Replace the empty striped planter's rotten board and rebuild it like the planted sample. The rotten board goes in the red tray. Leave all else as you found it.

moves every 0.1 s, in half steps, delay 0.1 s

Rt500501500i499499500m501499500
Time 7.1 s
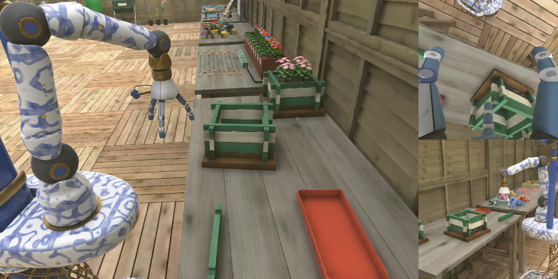C529 R463603467500600500510500599142t500419647i570540647m430540647e403518416

Ri496498501m504498501
Rt500519506i488493504m512493504
Rt500522507i488493504m512493504
Rt500522506i489494503m511494503
Rt500517503i493496501m507496501
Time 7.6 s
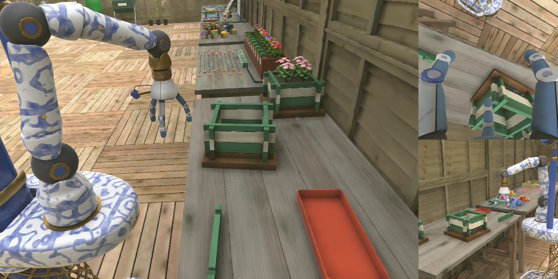C529 R463603467500600500510500599115t500439653i559534650m441534650e403518416

Ri495497500m505497500
Rt500508500i495497500m505497500
Rt500505499i495497499m505497499
Rt500505499i495497499m505497499
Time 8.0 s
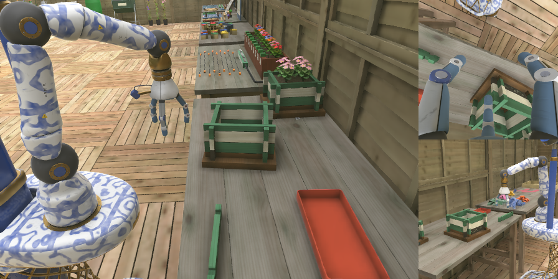C529 R463603467500600500510500599095t500452654i551530650m449530650e403518416

Rt500507498i495497499m505497499
Rt500508498i495497499m505497499
Rt500509498i495497499m505497499
Rt500509497i495497499m505497499
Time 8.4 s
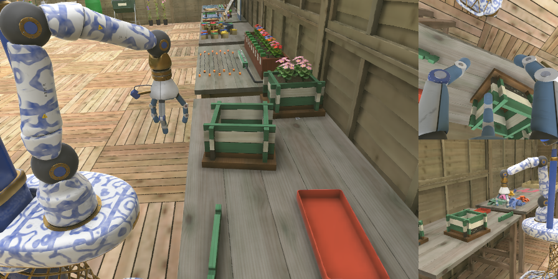C529 R463603467500600500510500599079t500461651i545526649m455526649e403518416

R500494500t500509496i495497498m505497498
R500482500t500508496i495497498m505497498e500482500
R500466500t500506497i496498498m504498498e500464500
R500452500e500454500
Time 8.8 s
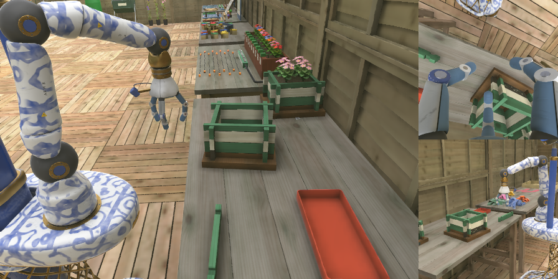C529 R463599467500600500510500599065t500470647i540523647m460523647e403514416

R500446500e499456499
R500450500e499458499
R500456500e500458500
R500458500e500458500
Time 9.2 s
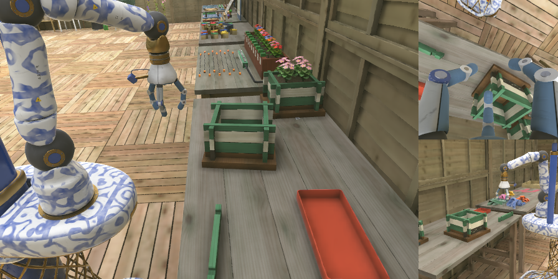C529 R463588467500600500510500599063t500472647i539523646m461523646e403505416

R500458500e500458500
R500466500e501458501
R500482500e503468503
hold
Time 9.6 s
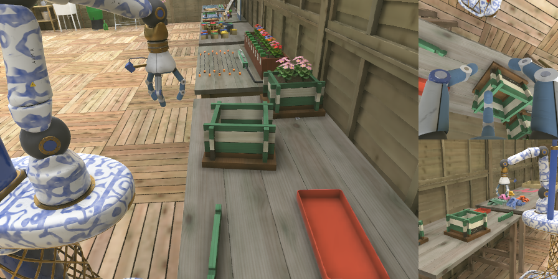C529 R463582467500600500510500599063t500472647i539523646m461523646e403497416

hold
hold
hold
hold
B502503501
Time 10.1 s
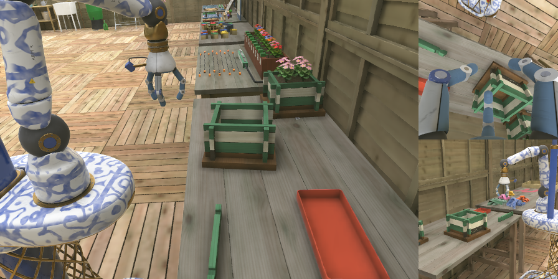C529 R463582467500600500510500599063t500472647i539523646m461523646e403497416

B506511503
B512522505
R503500503 B517533508
B522541510
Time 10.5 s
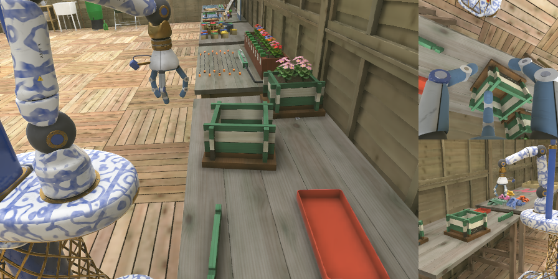C529 R467582476500600500509500600063t500472647i539523646m461523646e408497424

B526548512
B529553513
B531558514
B532561514
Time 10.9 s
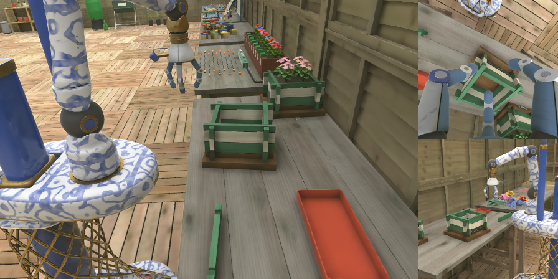C529 R478581499500600500505500600063t500472647i539523646m461523646e422497446

B532560514
B531557514
B529554513
B526548512
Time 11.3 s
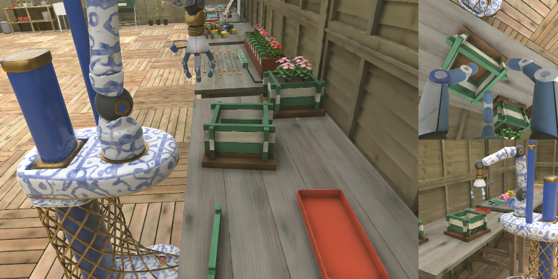C529 R490582526500600500501500600063t500472647i539523646m461523646e436497470

B521540510
B517531508
B511521505
B506511502
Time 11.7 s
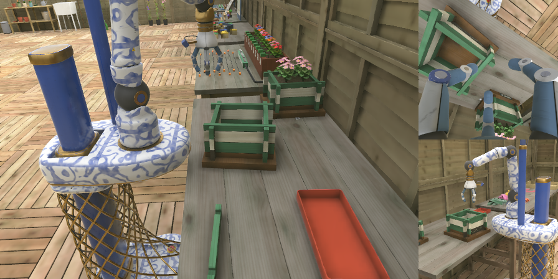C529 R496582542500600500499500600063t500472647i539523646m461523646e443497484

hold
hold
hold
hold
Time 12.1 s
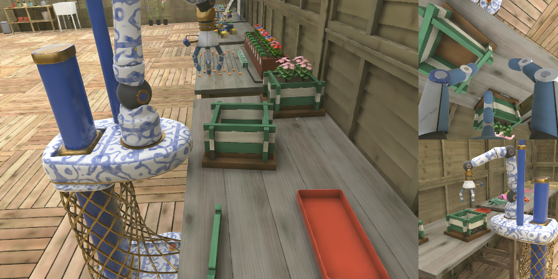C529 R496581542500600500499500600063t500472647i539523646m461523646e443497485

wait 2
E496501
E478504
E448510
E413516
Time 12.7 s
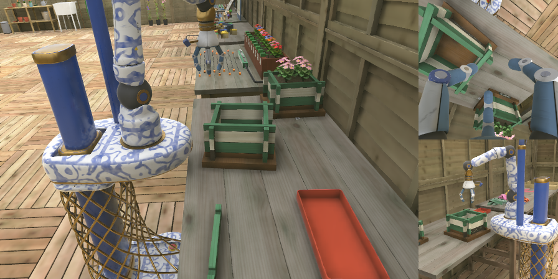C529 R496582542500600500499500600063t500472647i539523646m461523646e443497485

E383522
E364526
E359527
E369525
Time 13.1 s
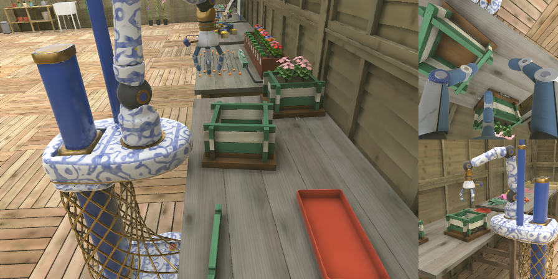C529 R496582542500600500499500600063t500472647i539523646m461523646e443497485

E394520
E430514
hold
hold
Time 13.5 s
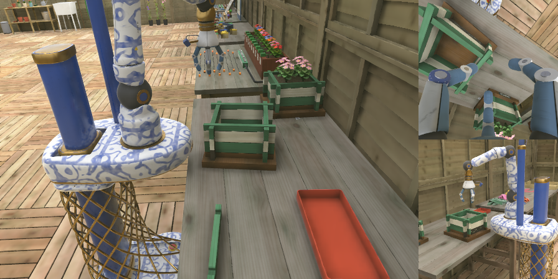C529 R496582542500600500499500600063t500472647i539523646m461523646e443497485

hold
hold
hold
hold
R504490488
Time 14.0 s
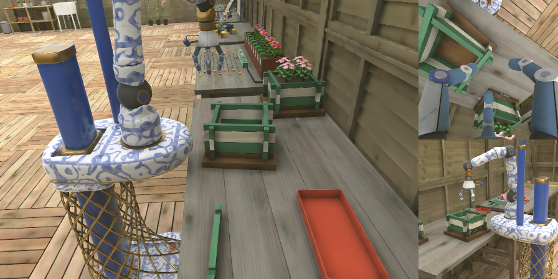C529 R496581542500600500499500600063t500472647i539523646m461523646e443497485

R510482476500502500500
R517482454500504500500
R523488436500506500500
R528496417500508500500
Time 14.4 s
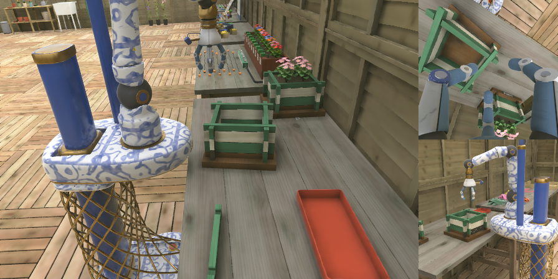C529 R500578532500600501502499600063t500472647i539523646m461523646e441496481

R534502405498508500500
R536508399498508500500
R536512399498508500500
R536516399498510500500
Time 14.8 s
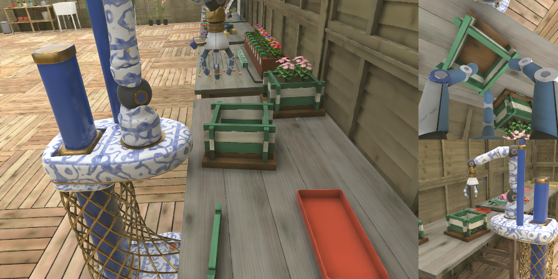C529 R507580514500600501507499600063t500472647i539523646m461523646e438496477

R534520403498510500500
R530524413498508500500
R525526430498506498500
R517526452
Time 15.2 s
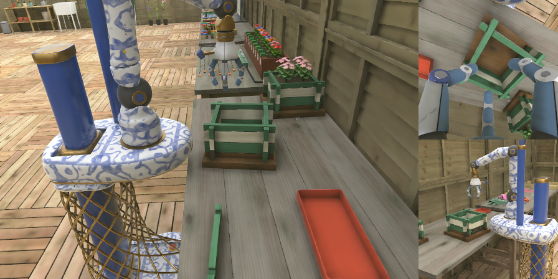C529 R513585496499600501513499599063t500472647i539523646m461523646e439496477

R511524472
R506516488
R502506496500502500500
hold
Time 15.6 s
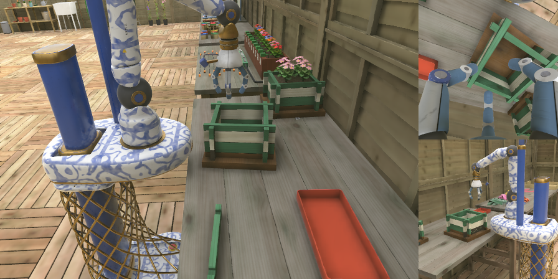C529 R515588492500600500514500599063t500472647i539523646m461523646e441496477

hold
R500514502
R500530504
R502552506
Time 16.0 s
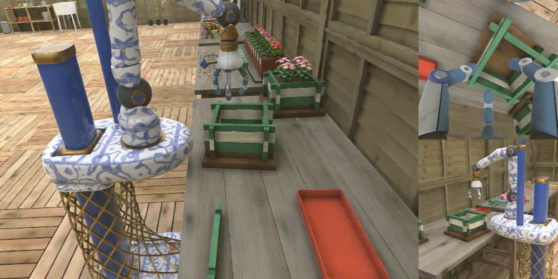C529 R515592492500600500514500599063t500472647i539523646m461523646e442496478

R502570506498500500500
R502580506
R500576506
R498560504
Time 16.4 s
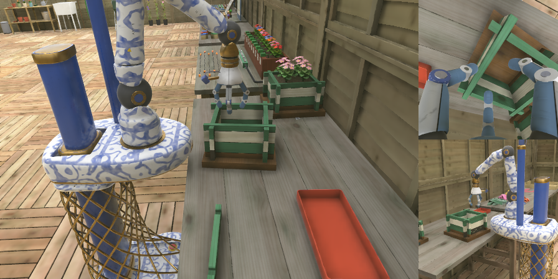C529 R515608494499600499514501599063t500472647i539523646m461523646e450497482

R500542502
R500522500
hold
hold
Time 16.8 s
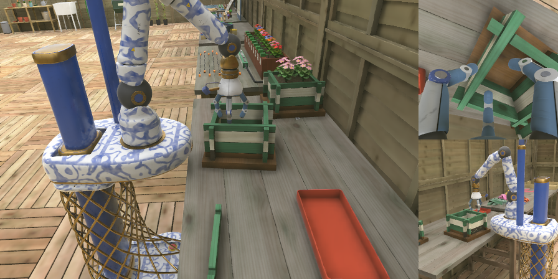C529 R515613494500600499514501599063t500472647i539523646m461523646e454498484

hold
R500516500
R500532500502498500500
R500536498
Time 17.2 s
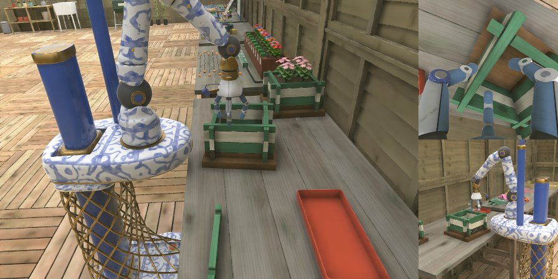C529 R515616494500600500514500599063t500472647i539523646m461523646e456499485

R500528496
R498524496
R498522494
R500514496
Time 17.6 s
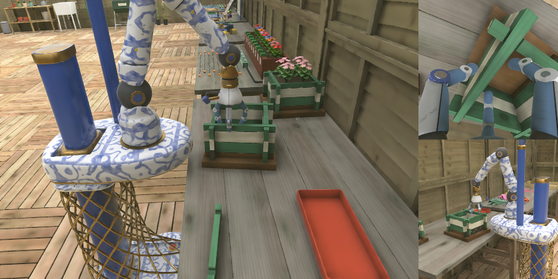C529 R515621493500600500513500599063t500472647i539523646m461523646e460500486

R500504498
hold
hold
Rt500507501i493496500m507496500
Rt500505502i494497501m506497501
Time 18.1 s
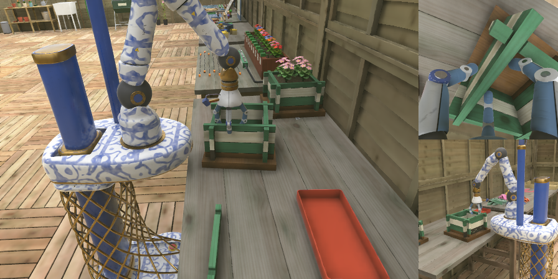C529 R515622493500600500514500599061t500473647i538522647m462522647e460500486

Rt500505502i494497501m506497501
Rt500506501i494496501m506497501
Rt500508500i494496500m506496500
Rt500509499i493496500m507496500
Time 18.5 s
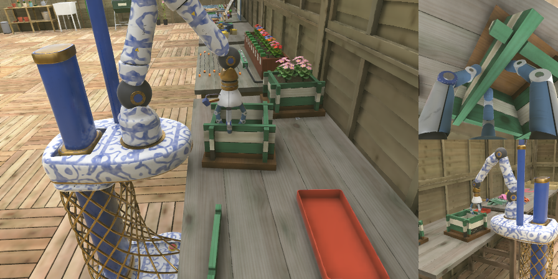C529 R515622493500600500513500599041t500483649i530517647m470518647e460500486

Rt500509498i493496499m507496499
Ri494497499m506496499
Rt500509497i493495499m506495499
Rt500512495i493493498m507494498
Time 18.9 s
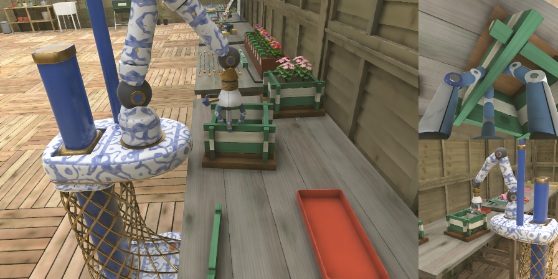C529 R515622493500600500514500599032t500487648i524516647m475516647e460500486

Rt500514494i494492498m506492498
Rt500516492i495490497m506490497
R500498500t500516491i496489497m505489497
R500484500
R500468500
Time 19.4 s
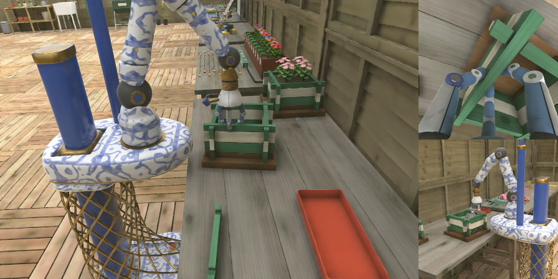C529 R515622493500600500514500599028t500488648i522516647m478515647e459500486

R500456498
R500450494
R496450478500496500500
R493454460500494500500
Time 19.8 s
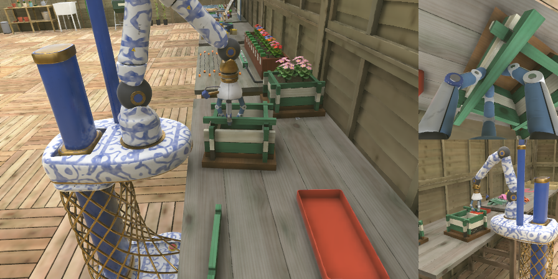C529 R515612492500600500513500599028t500488647i522515647m478515647e452498482

R491474442500492500500
R491500432498490500500
R491538430498488500500
R489568432500488500500
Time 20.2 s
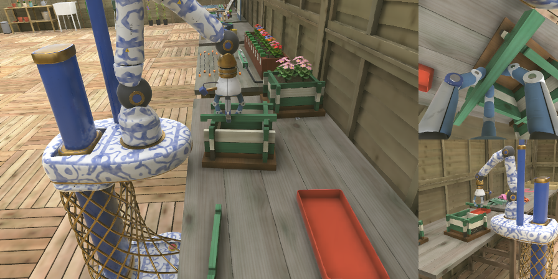C529 R513609479500600500507500600028t500488647i522515647m478515647e450497479

R491590444500490500500
R493602456498494500500e590524516
R495608470498496500500e602534514
R496610478498496500500
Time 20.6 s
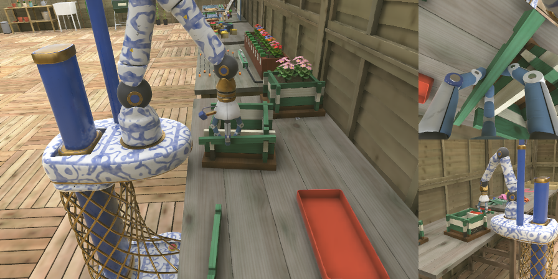C529 R511632468500600500500500600028t500488647i522515647m478515647e468502482

R496608486
R498600492
R498582496
R500562500
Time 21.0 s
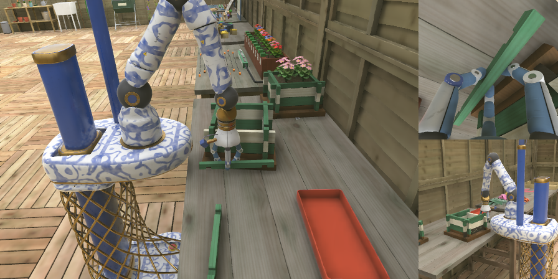C529 R511652466499600500499500600028t500488647i522515647m478515647e487513477

R500542502
R500528502502500498500
R500514500
hold
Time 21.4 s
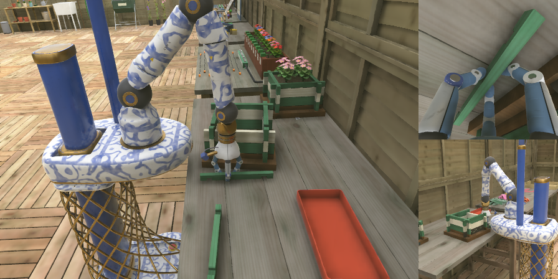C529 R511659466500600500499500600028t500488647i522516647m478516647e493517473

Rt500501500i497492498m504491498
hold
Rt500495499i506503500m494503500
Rt500495499
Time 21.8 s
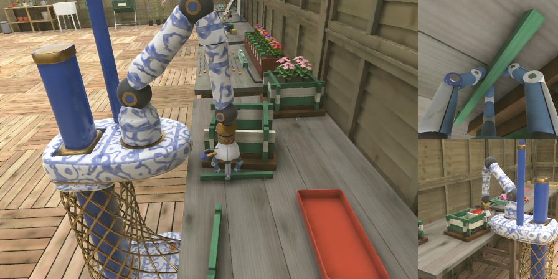C529 R511659466500600500499500600029t500486647i522515647m478515647e492517473

Rt500495499i506504500m495504500
Rt500495499i507505501m493504501
Rt500495498i509505501m492505501
Rt500494499i509506502m491506502
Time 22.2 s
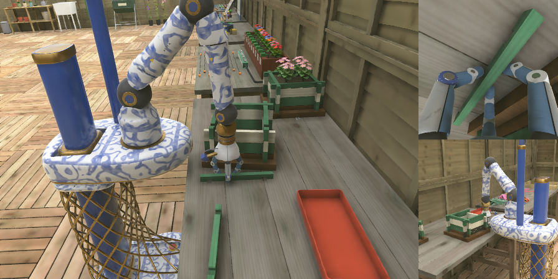C529 R511659466500600500499500600039t500481646i527518646m474518646e493517472

Rt500490501i510505501m490506501
hold
hold
hold
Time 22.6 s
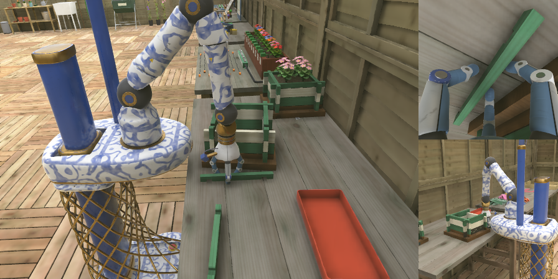C529 R511659466500600501499499600056t500471646i534522647m467522647e492517472

hold
hold
R500484500
R500464500
R498438502t500501501i501500500m498500500
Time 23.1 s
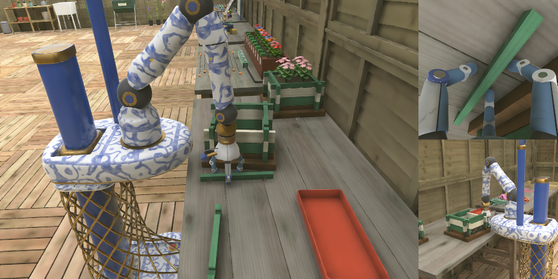C529 R511657466500600501499499600061t500471646i537523647m464524647e490515474

R500420504i501499500m498499500e431450547
R502404508t500501500i502499499m498499499e413446548
R502394516e401448534
R502390524498502502500e394454516
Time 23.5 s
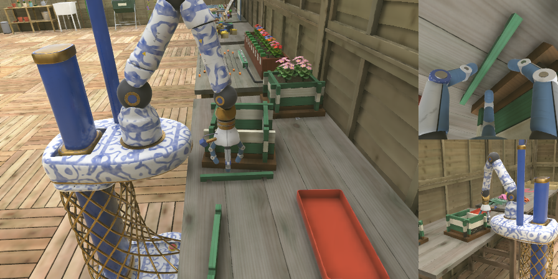C529 R511636468501600501499499600062t500472647i538523647m462523647e472504482

R505390532m499499500e398462502
R509396544498502502500
R509404558500504502500
R511416574500506500500
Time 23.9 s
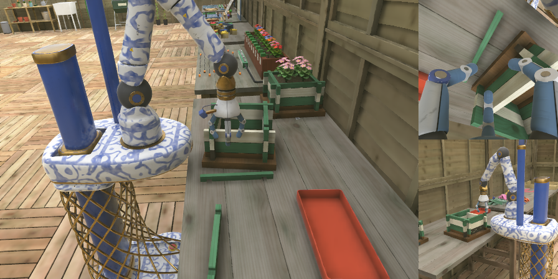C529 R512615476500600500501500600063t500472647i539523646m461522647e452498481

R514426586
R516444598500504502500
R516460606500506502500
R518478610502508500500
